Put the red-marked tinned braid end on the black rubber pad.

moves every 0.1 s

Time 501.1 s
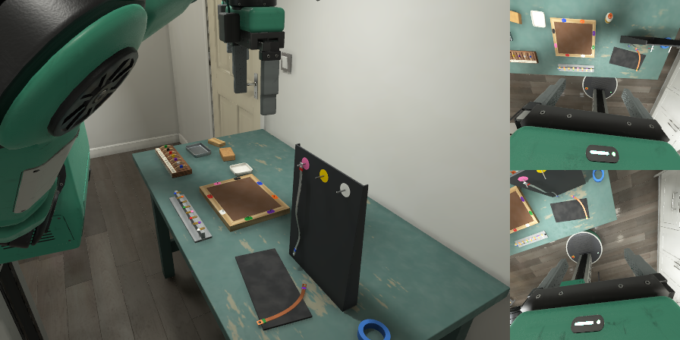C527 R501537384500600500535500406110e472501297 L490540496500600501536500407110e409500538

R498499500 L498499500
L500502497501500499500
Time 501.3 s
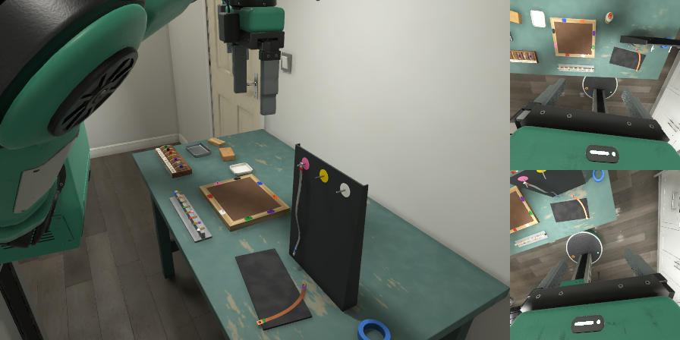C527 R501537384500600500535500406110e472501297 L490540496500600501536501407110e409500538

L502507492501499497500
L507517483503499493500
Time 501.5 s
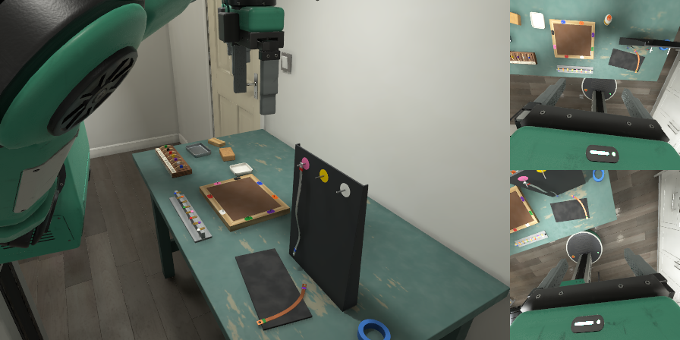C527 R500537384500600500535500406110e472501297 L491542494503600502537501407110e409500538

L511526474505499490500
L514533467506498487500e512496489
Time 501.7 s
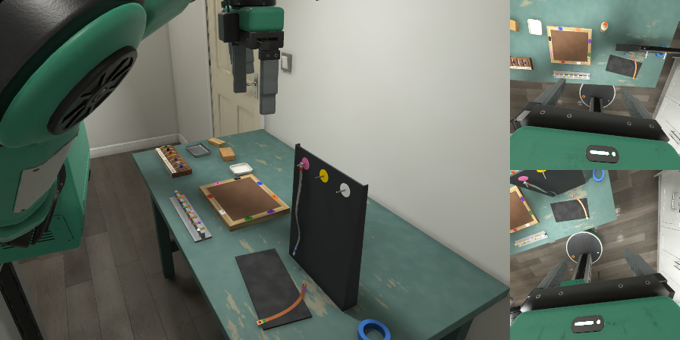C527 R500537384500600500535500406110e472501297 L493547490509599505537502407110e411500537

L515536464506497486487e515494485
L516537463506498485500e518494482
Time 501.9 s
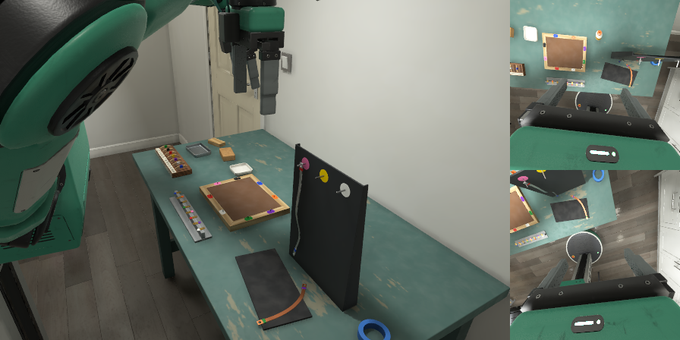C527 R500537384500600500535500406110e472501297 L497554483518598510539502408105e413498534

L516538462506498485473e522494477
L516537463506498485500e525494472
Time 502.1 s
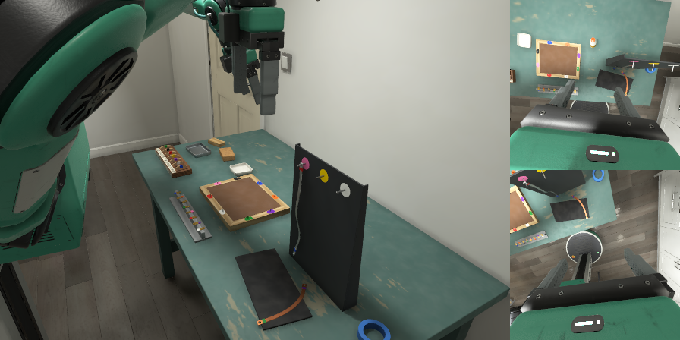C527 R500537384500600500535500406110e472501297 L502564473531594516541502409078e418497529

R499499500 L516537463506498485480e528494467
L516537464506498485500e531495462
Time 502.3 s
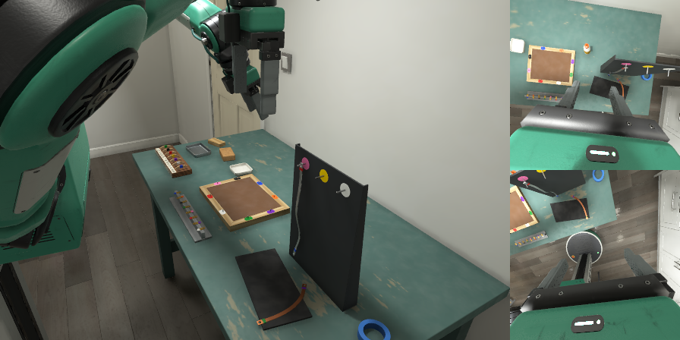C527 R501537384500600500535500406110e472501297 L505572465540589521542502409058e423495523

L517537465506498485481e533497457
L518538467506498485500
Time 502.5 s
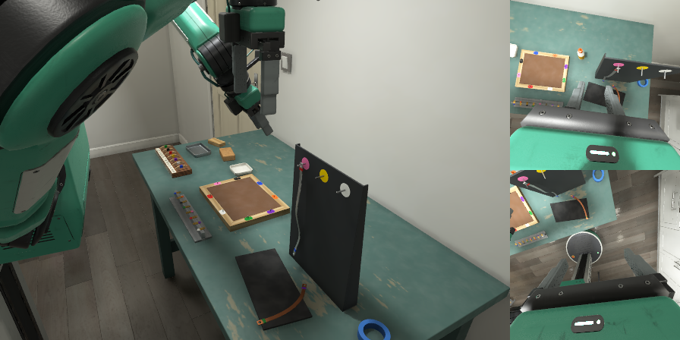C527 R501537384500600500535500406110e472501297 L509580458549584525544502410039e430494514

L520539469506497485497
L523538474506497486500
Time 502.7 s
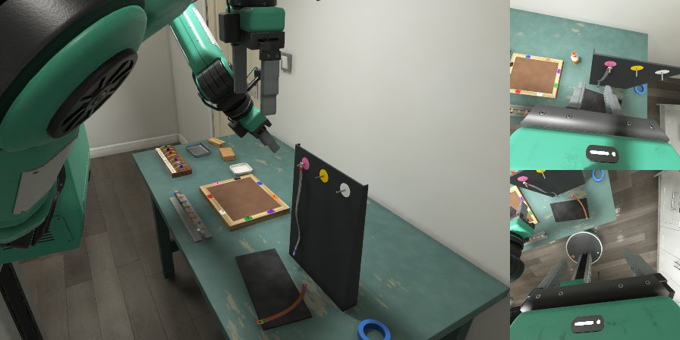C527 R501537384500600500535500406110e472501297 L514588451556577530546501411036e438496504

L526537480506498486500
L523530490505499488500
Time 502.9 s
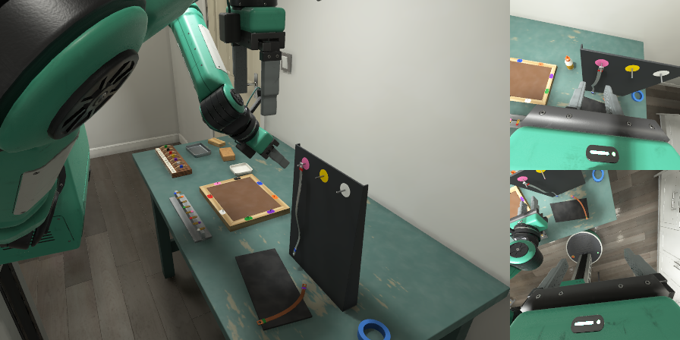C527 R501537384500600500535500406110e472501297 L519596447562571534547501412036e445499494

R498499502 L516520499503499491500
L509510504
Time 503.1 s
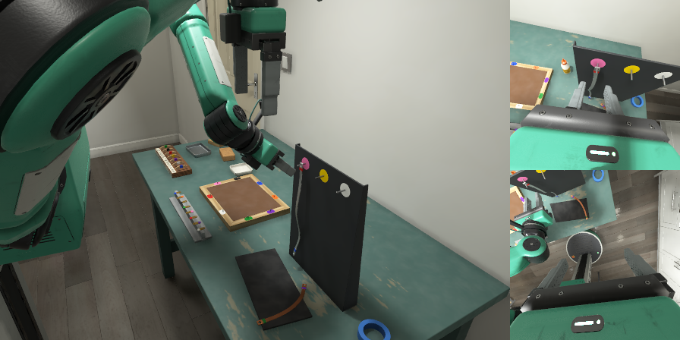C527 R501537384500600500535500406110e472501297 L523600448566567536548500412036e449503490

L503503503501500498500
hold
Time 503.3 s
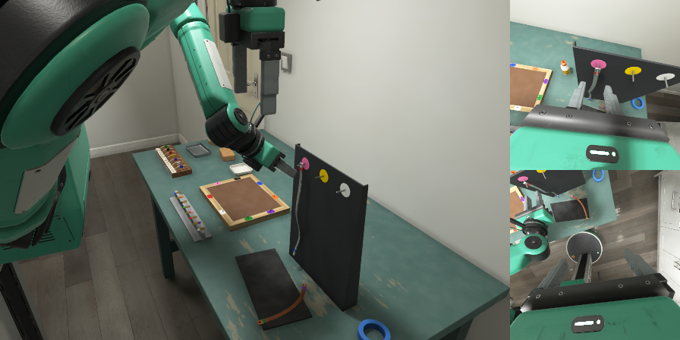C527 R501537384500600500535500406110e472501297 L523600448566566536548500412036e450504489

L499498500500500499500
hold
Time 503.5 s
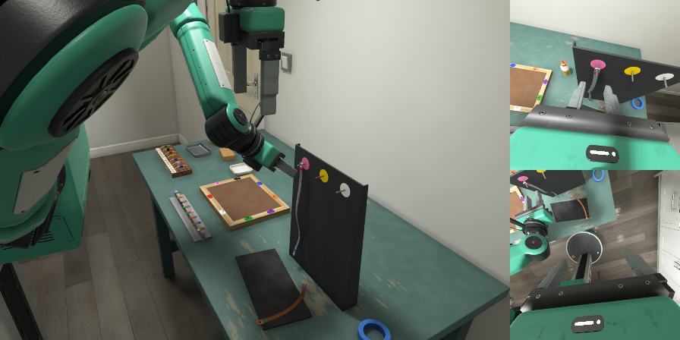C527 R501537384500600500535500406110e472501297 L523600448566566536548500412036e450504489

hold
L502500502
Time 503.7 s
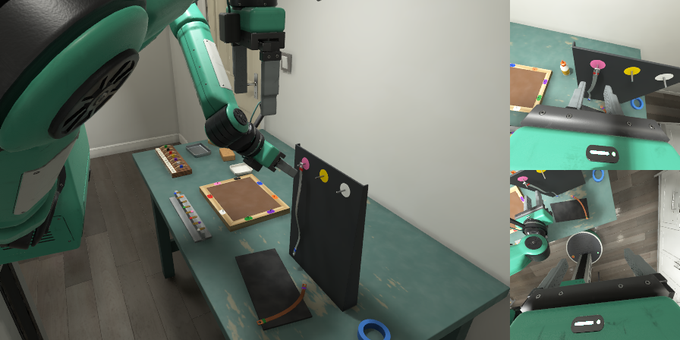C527 R501537384500600500535500406110e472501297 L523600448566566536548500412036e450504489

L506501505
L511502508
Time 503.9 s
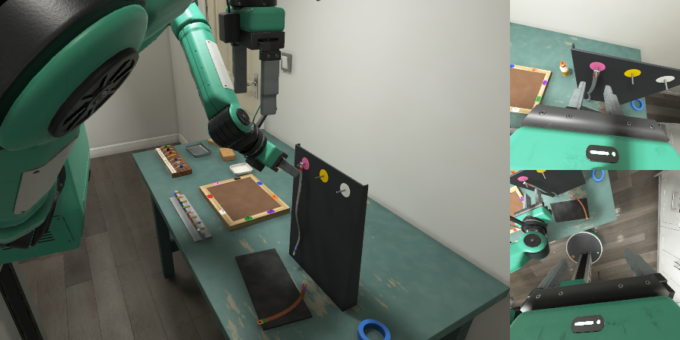C527 R501537384500600500535500406110e472501297 L525601449566566536548500412036e451504490

L516501510
L516501510
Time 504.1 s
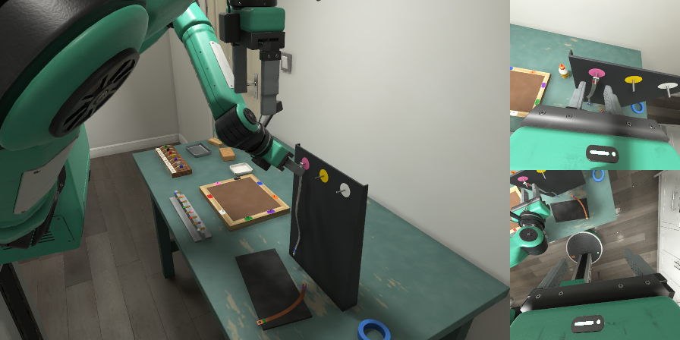C527 R501537384500600500535500406110e472501297 L528601450566566536548500412036e451506491

L512500508
L506499504
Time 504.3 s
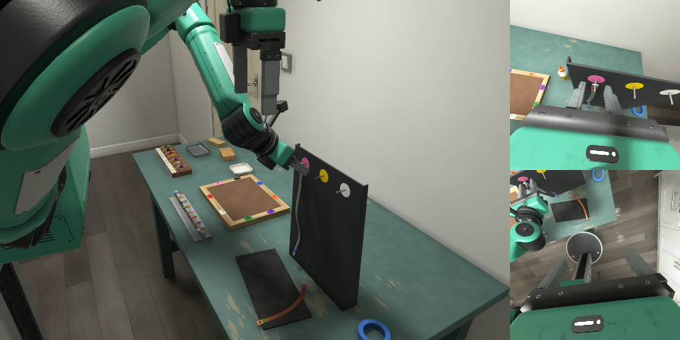C527 R501537384500600500535500406110e472501297 L532601453566566536548500412036e452507491

L501498502
hold
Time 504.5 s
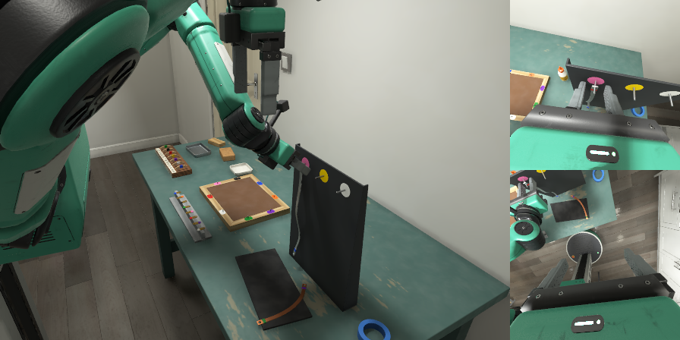C527 R501537384500600500535500406110e472501297 L532601453566566536548500412036e452507492

L498499501499500500464
hold
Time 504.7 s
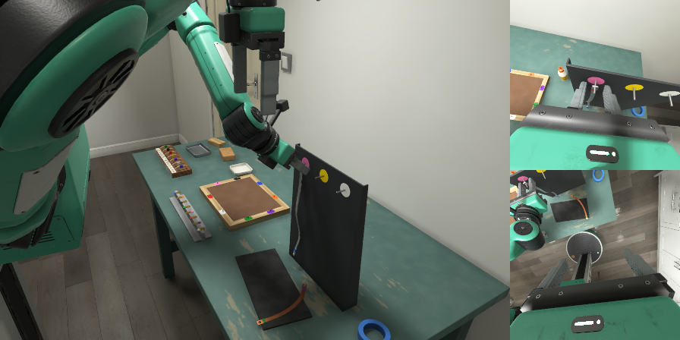C527 R501537384500600500535500406110e472501297 L532601453566566536548499412022e452507492

hold
L499499500
